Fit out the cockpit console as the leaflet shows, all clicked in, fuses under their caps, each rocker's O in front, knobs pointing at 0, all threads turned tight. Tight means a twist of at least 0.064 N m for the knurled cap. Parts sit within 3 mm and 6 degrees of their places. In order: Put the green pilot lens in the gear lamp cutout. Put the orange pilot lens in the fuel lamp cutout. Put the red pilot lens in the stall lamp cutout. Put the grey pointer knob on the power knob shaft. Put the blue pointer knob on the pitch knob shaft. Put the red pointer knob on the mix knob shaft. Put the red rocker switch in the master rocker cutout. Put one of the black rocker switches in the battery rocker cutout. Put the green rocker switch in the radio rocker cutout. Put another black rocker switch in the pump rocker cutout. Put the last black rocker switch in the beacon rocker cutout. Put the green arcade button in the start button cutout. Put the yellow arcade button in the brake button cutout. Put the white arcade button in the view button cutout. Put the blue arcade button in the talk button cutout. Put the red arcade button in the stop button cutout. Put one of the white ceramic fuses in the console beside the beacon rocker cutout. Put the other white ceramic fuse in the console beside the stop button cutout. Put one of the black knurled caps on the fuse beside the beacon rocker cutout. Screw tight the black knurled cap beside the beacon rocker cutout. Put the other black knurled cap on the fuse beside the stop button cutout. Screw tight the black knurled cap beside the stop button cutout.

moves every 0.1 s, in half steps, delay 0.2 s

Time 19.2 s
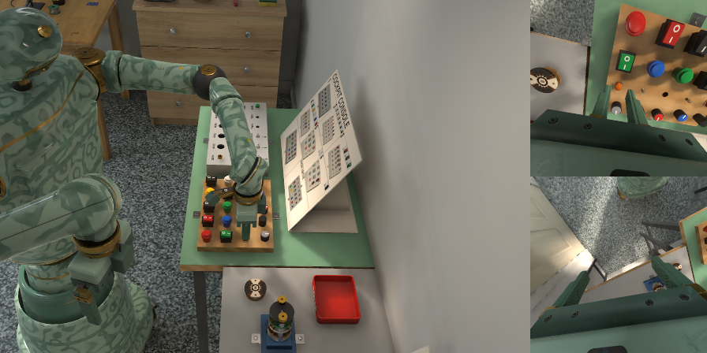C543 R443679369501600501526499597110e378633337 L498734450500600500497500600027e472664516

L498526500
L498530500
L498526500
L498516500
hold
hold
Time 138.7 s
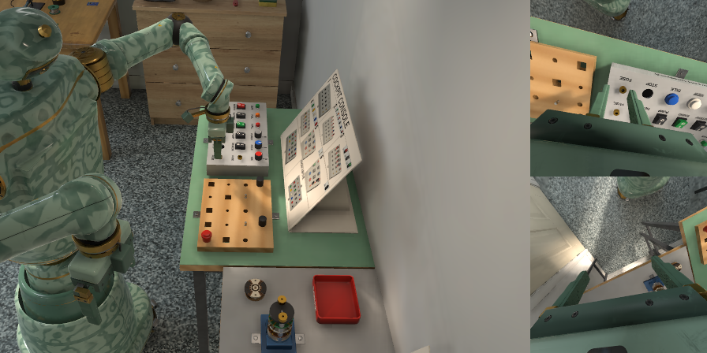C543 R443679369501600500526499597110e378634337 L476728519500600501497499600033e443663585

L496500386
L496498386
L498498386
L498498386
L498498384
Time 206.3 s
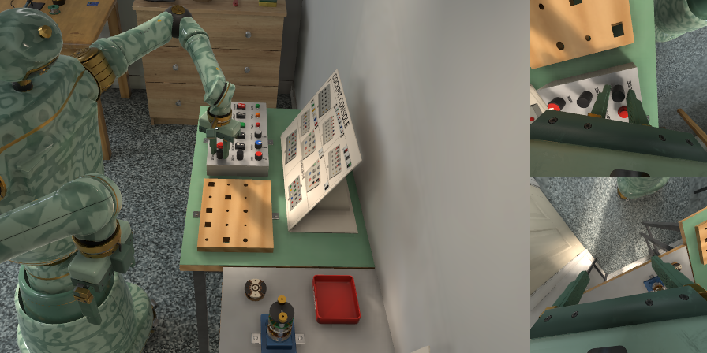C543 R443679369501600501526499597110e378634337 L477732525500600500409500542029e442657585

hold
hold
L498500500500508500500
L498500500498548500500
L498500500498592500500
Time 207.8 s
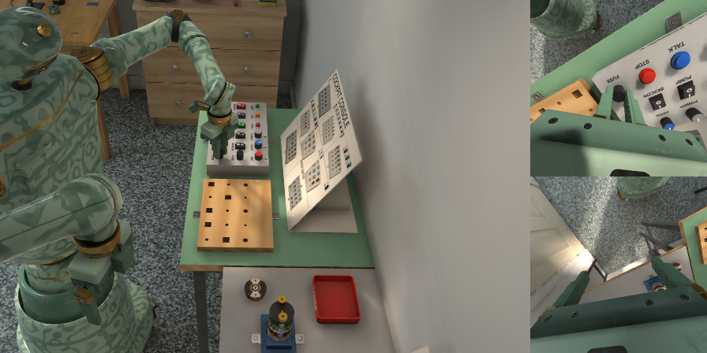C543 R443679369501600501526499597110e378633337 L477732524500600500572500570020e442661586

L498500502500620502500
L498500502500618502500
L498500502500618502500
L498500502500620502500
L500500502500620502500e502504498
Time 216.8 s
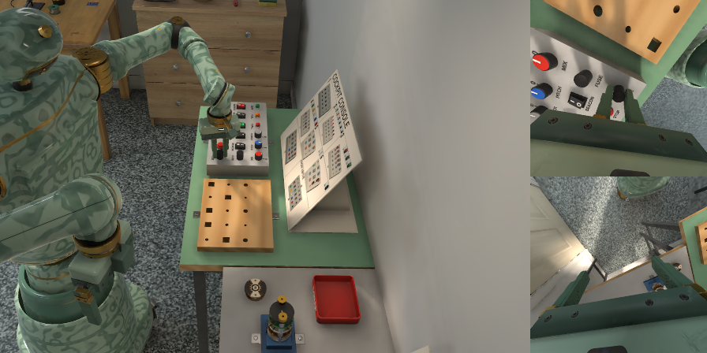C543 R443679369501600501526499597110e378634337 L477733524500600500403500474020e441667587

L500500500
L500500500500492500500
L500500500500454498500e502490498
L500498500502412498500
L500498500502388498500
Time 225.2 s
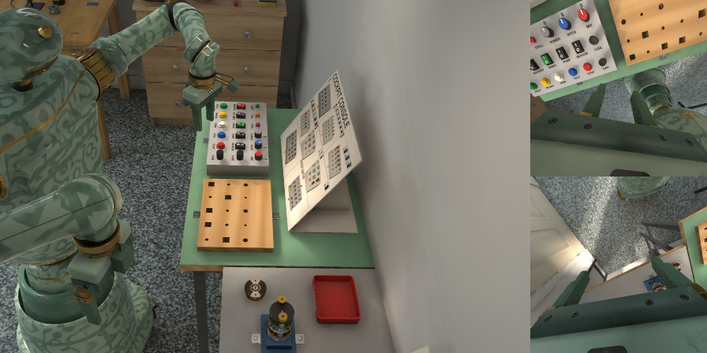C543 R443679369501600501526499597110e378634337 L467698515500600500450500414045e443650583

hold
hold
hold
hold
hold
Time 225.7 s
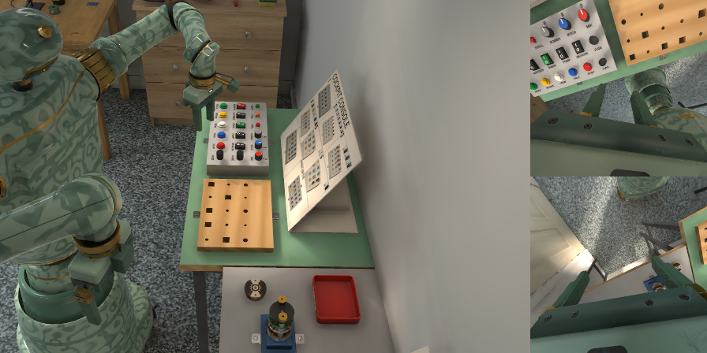C543 R443679369501600501526499597110e378634337 L467698515500600500450500414045e443650583

done
